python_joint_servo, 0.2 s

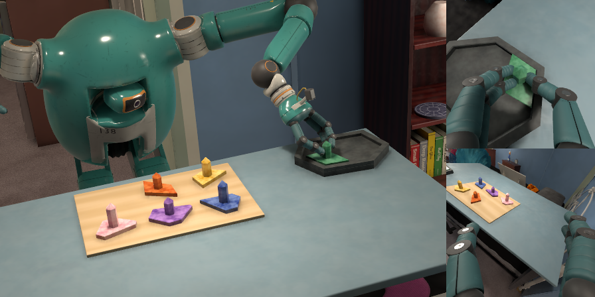R joints -65 55 89 143 160 -23 12, 347 -364 226, 84 44 -31, 53 -79 31, 126, tips 0 -75 146, 12 74 147, -12 74 147. L joints 106 98 -87 122 -136 68 4, 578 419 51, 64 35 -68, 48 -88 0, 13, tips 0 15 145, 12 -17 147, -12 -13 146. Torso joints 359. Base. Camera 2001 -224 799, -87 24 -43, 30 95 -9
right.servo_j([-1.137, 0.965, 1.561, 2.495, 2.785, -0.396, 0.213])
right.gripper.move(0.126)
right.move_thumb(0.000, -0.075, 0.146)
right.move_index(0.012, 0.074, 0.147)
right.move_middle(-0.012, 0.074, 0.147)
left.servo_j([1.850, 1.710, -1.522, 2.138, -2.382, 1.195, 0.078])
left.gripper.move(0.013)
left.move_thumb(0.000, 0.015, 0.145)
left.move_index(0.012, -0.017, 0.147)
left.move_middle(-0.012, -0.013, 0.146)
torso.move(0.359)
base.move(0.000, 0.000, 0.000)

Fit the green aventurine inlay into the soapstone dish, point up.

left.servo_j([1.844, 1.703, -1.523, 2.136, -2.391, 1.195, 0.087])
left.gripper.move(0.000)
left.move_thumb(0.000, 0.007, 0.142)
left.move_index(0.012, -0.008, 0.144)
left.move_middle(-0.012, -0.007, 0.144)
